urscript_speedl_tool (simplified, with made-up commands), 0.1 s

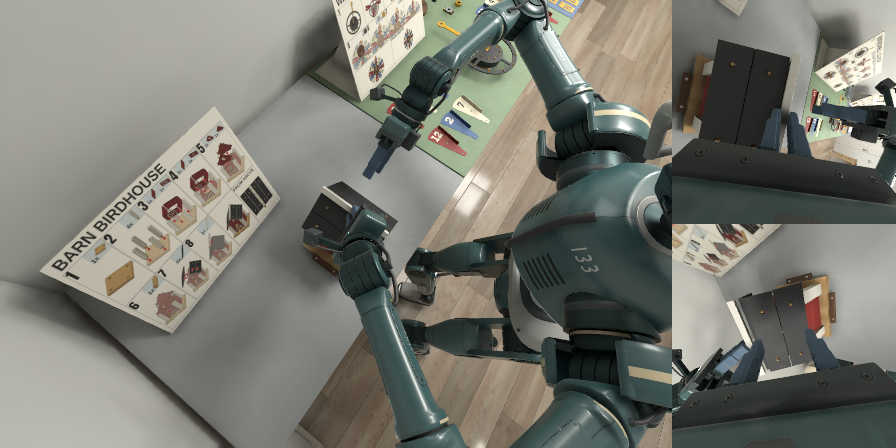R 146 604 377, -37 78 -51, 47 63 62, 58. L 99 602 264, 4 65 76, 43 -70 57, 11. Base. Camera 819, 9 92 37, 99 -10 0

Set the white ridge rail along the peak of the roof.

right: speedl(in_tool([0.000, 0.000, 0.000, 0.00, 0.00, 0.00]), a=5)
right: rq_move(121)
left: speedl(in_tool([-0.009, -0.002, 0.017, 0.00, 0.00, 0.00]), a=5)
left: rq_move(255)
set_base([0.000, 0.000, 0.00])
